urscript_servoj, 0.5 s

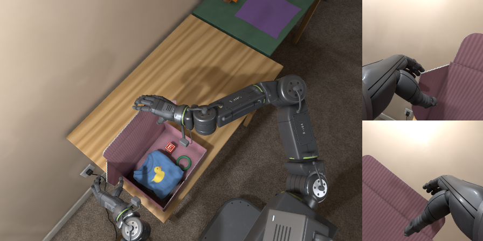R joints 118 42 -95 109 43 -51 77, 605 -65 352, 62 25 -74, 72 18 67, 81, tips 13 -10 103, 18 89 104, 3 89 105, -11 90 102, -23 86 87. L joints 108 60 -105 123 23 -54 146, 594 168 242, 63 -61 -48, -76 -61 -22, 59, tips 13 -4 105, 18 -75 105, 3 -76 105, -10 -76 102, -23 -78 91. Torso joints 562. Base. Camera 275 125 1116, 27 -29 -92, -78 -62 -4
servoj([2.0581, 0.7351, -1.6638, 1.9017, 0.7482, -0.8984, 1.3463]) # right
rq_move(0) # right
set_thumb([0.013, -0.010, 0.103]) # right
set_index([0.018, 0.089, 0.104]) # right
set_middle([0.003, 0.089, 0.105]) # right
set_ring([-0.011, 0.090, 0.102]) # right
set_little([-0.023, 0.086, 0.087]) # right
servoj([1.8922, 1.0537, -1.8302, 2.1499, 0.3981, -0.9487, 2.5452]) # left
rq_move(68) # left
set_thumb([0.013, -0.004, 0.105]) # left
set_index([0.018, -0.075, 0.105]) # left
set_middle([0.003, -0.076, 0.105]) # left
set_ring([-0.010, -0.076, 0.102]) # left
set_little([-0.023, -0.078, 0.091]) # left
set_torso([0.562])
set_base([0.000, 0.000, 0.0000])

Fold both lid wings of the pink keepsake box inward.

servoj([2.0143, 0.6919, -1.6605, 1.8979, 0.6800, -0.9192, 1.3971]) # right
set_thumb([0.013, -0.011, 0.103]) # right
set_little([-0.024, 0.088, 0.086]) # right
rq_move(65) # left
set_thumb([0.013, -0.003, 0.105]) # left
set_index([0.018, -0.076, 0.105]) # left
set_ring([-0.011, -0.076, 0.102]) # left
set_little([-0.023, -0.077, 0.090]) # left
set_base([0.000, 0.000, 0.0001])
